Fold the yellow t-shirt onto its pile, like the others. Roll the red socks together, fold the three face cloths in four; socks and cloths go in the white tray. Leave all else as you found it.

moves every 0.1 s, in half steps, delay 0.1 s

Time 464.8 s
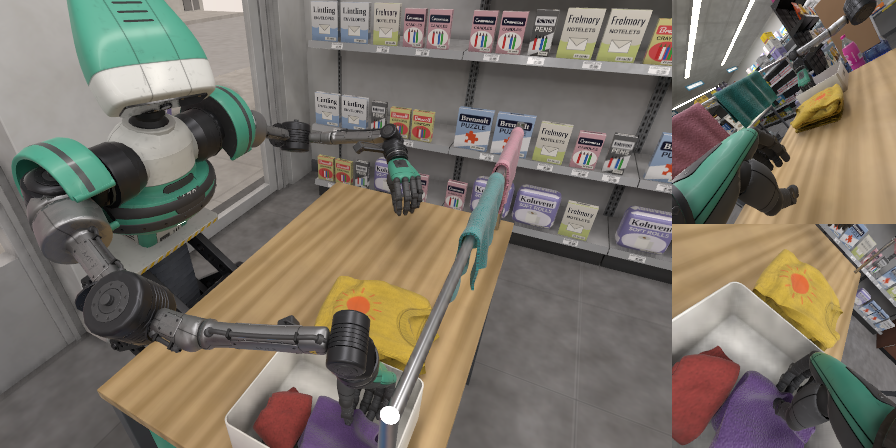C533 R505657345485595472545532584008t516537623i521560625m504560625r487556622l472557609e424607356 L542638477505590458490543590034t514477624i521428626m504429626r487428622l472426609e467619558

R501508503
hold
hold
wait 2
R500502500
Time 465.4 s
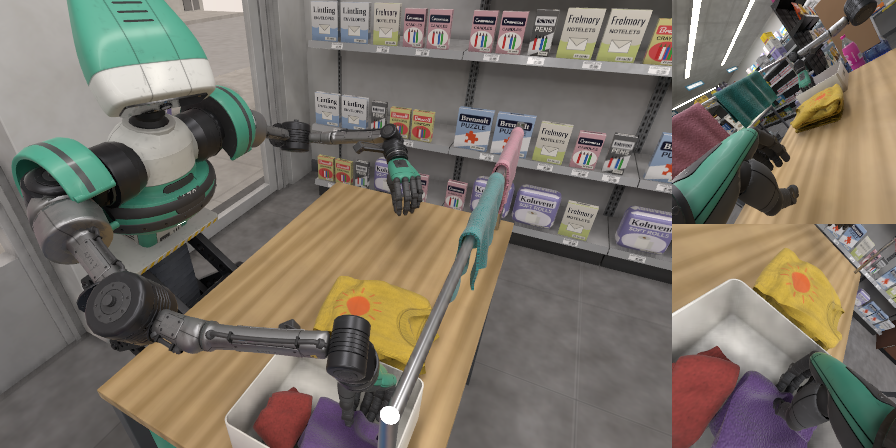C533 R505659345486595473545531584008t516537623i521560625m504560625r487556622l472557609e424608357 L542638477505590458490543590034t514477624i521428626m504429626r487428622l472426609e467619558

R500504500
R500508500501500498500
R500510500504500498500
R500510500504500498500
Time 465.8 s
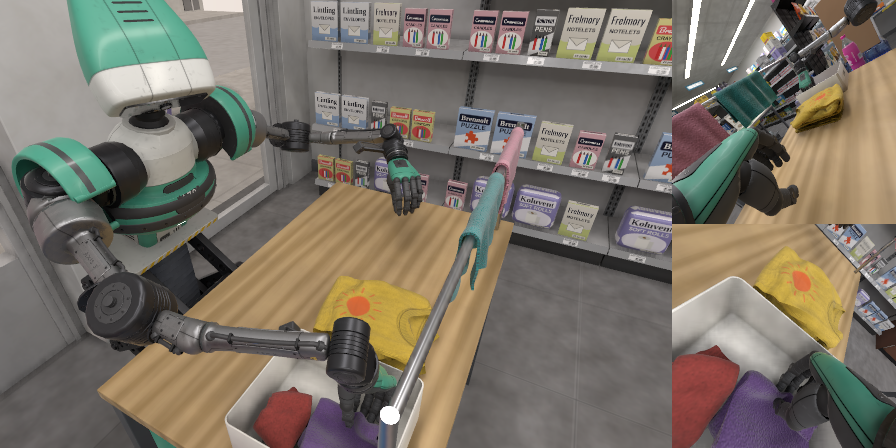C533 R505660345486595473545530584008t516537623i521560625m504560625r487556622l472557609e424608357 L542638477505590458490543590034t514477624i521428626m504429626r487428622l472426609e467619558

R499508502504500498500
R499504502504500498500t500504499i500496499m500498499r500502500l500502500
R498502499504500498500t500497501i500501500m500501500r500506500l500506500
R499502497504500498500t499492501i500504500m500504500r500509500l500507500
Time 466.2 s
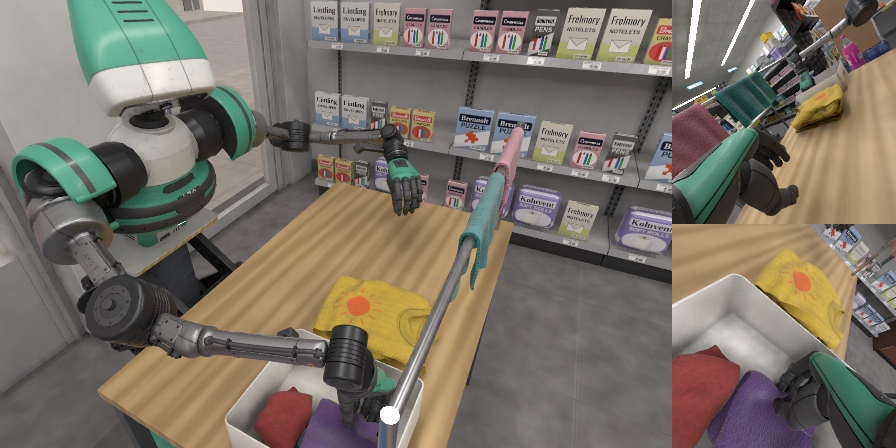C533 R505661345488596476545527585008t516537623i521560625m504561625r487557622l472558609e424609357 L542638477505590458490543590034t514477624i521428626m504429626r487428622l472426609e467619558

R499502497504500498500i500503500m500503500r500506500l500506500
R499502497504500498500t499490501i499505500m500505500r500506500l500506500
R498500499504500498500t500495500i500502500m500502500r500503500l500504500
R497500498t500495500i500504500m500504500r500505500l500505500
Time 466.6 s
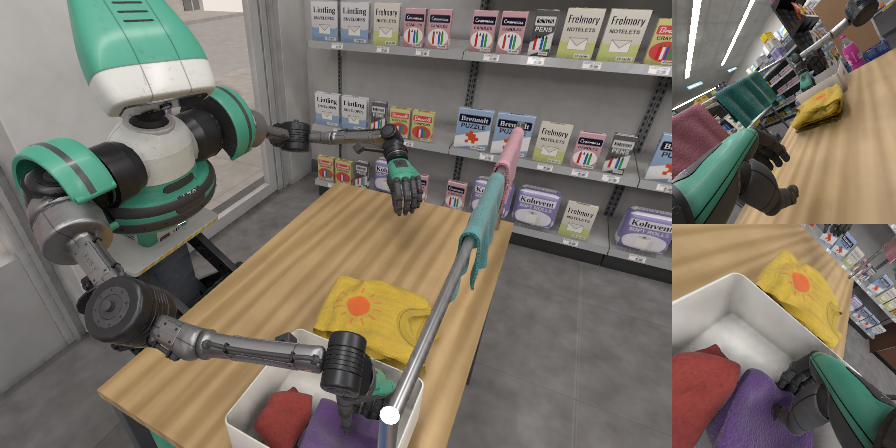C533 R505662345489597479546524586022t515528624i521565625m504565625r487565622l472567609e423610357 L542638477505590458490543590034t514477624i521428626m504429626r487428622l472426609e467619558

R498500496503500499500t500498500i500502500r500503500l500503500
R498500496503500499500t500497500i500504500m500504500r500504500l500504500
R499500497504500498500l500503500
Rt500496500i500504500m500504500r500504500l500504500
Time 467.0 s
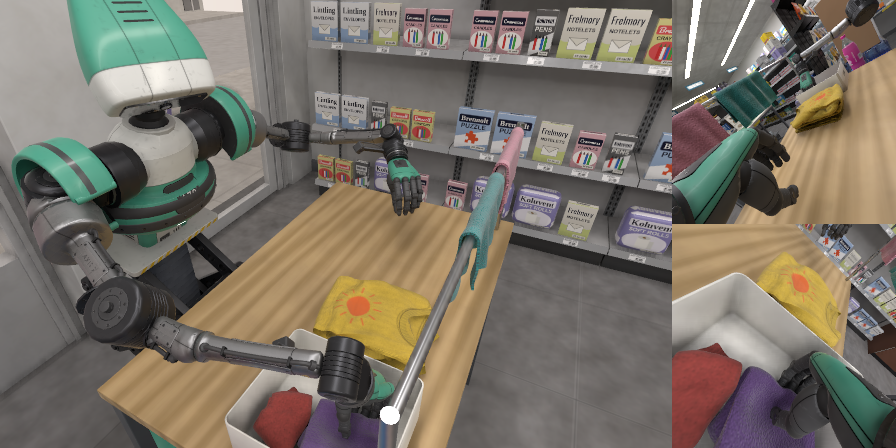C533 R505662345490598481546522586029t515525624i521569625m504569625r487570622l473571609e423610356 L542638477505590458490543590034t514477624i521428626m504429626r487428622l472426609e467619558

R498500499503500499500
R498498499503500499500t501494500i500504500m500504500r500504500l500504500
Ri500502500r500502500
R498496499502500497500t501494500i500502500r500502500
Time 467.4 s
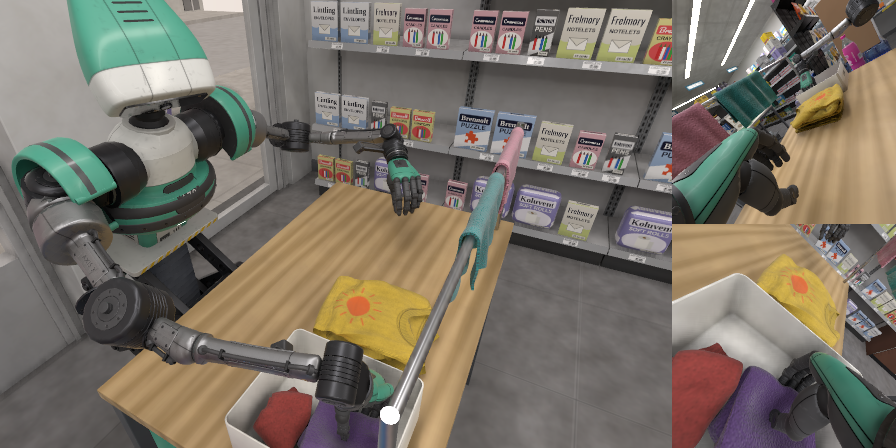C533 R504662344491598483546520587037t515521624i521573625m504573625r487574622l473576609e423610356 L542638477505590458490543590034t514477624i521428626m504429626r487428622l472426609e467619558

R498492499t500497500i500502500m500502500r500502500l500502500
R498486499503500499500t500499500l500501500
R500482500503500499500i500501500
R500478500
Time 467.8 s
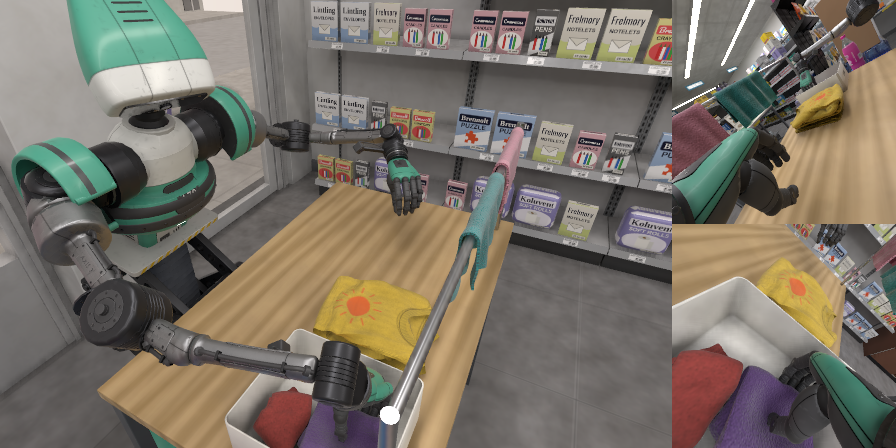C533 R504660344492598484546518587043t515517624i521575625m504576625r487576622l473578609e422610356 L542638477505590458490543590034t514477624i521428626m504429626r487428622l472426609e467619558

R499474502
R497468501503500499500
R497464501
R497458501
